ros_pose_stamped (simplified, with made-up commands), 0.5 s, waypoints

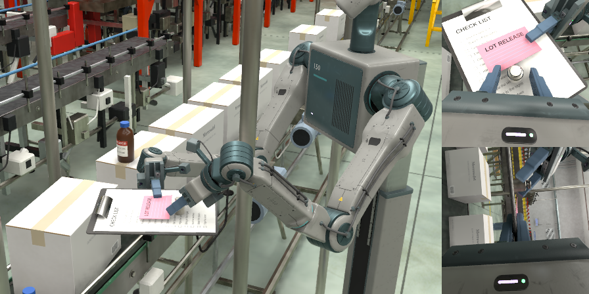R 753 155 506, 26 97 0, 0 0 100, 5. L 730 249 528, 38 -59 -71, -84 -54 0, 51. Camera 1172 1369 1178, -40 -83 -39, -90 42 3
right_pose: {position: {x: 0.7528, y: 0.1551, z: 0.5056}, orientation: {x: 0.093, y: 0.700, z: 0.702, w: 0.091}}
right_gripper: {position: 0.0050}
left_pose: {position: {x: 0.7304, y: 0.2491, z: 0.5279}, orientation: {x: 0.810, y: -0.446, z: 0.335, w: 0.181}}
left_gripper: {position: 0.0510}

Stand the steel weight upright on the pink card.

right_pose: {position: {x: 0.7522, y: 0.1550, z: 0.5069}, orientation: {x: 0.093, y: 0.695, z: 0.708, w: 0.090}}
right_gripper: {position: 0.0002}
left_pose: {position: {x: 0.7301, y: 0.2490, z: 0.5283}, orientation: {x: 0.810, y: -0.445, z: 0.334, w: 0.182}}
left_gripper: {position: 0.0030}
